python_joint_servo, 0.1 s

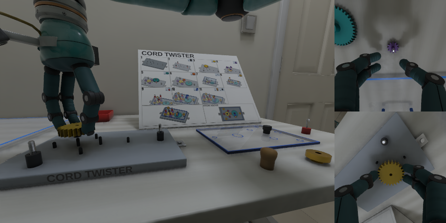R joints 134 29 -80 99 102 -86 47, 401 95 57, 1 0 -100, 62 78 0, 44, tips 0 -31 145, 12 31 147, -12 31 147. L joints 133 99 -112 66 -70 83 -14, 513 597 52, 0 1 -100, 100 -9 0, 34, tips 0 26 145, 12 -25 147, -12 -25 146. Torso joints 308. Base. Head -11 9. Camera 177 -17 108, 97 -19 -16, -19 -98 0
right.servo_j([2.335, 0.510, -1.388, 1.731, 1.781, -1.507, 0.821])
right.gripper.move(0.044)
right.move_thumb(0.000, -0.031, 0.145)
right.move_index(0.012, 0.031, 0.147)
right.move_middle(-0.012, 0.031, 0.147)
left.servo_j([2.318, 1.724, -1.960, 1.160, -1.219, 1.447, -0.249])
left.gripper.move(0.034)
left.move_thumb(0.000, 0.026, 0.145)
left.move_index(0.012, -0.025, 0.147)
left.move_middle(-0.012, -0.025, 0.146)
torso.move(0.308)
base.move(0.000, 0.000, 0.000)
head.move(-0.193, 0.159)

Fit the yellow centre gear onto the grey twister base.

right.servo_j([2.325, 0.502, -1.391, 1.728, 1.770, -1.496, 0.811])
right.gripper.move(0.030)
right.move_thumb(0.000, -0.023, 0.144)
right.move_index(0.012, 0.024, 0.146)
right.move_middle(-0.012, 0.024, 0.146)
left.move_thumb(0.000, 0.027, 0.145)
left.move_index(0.012, -0.026, 0.146)
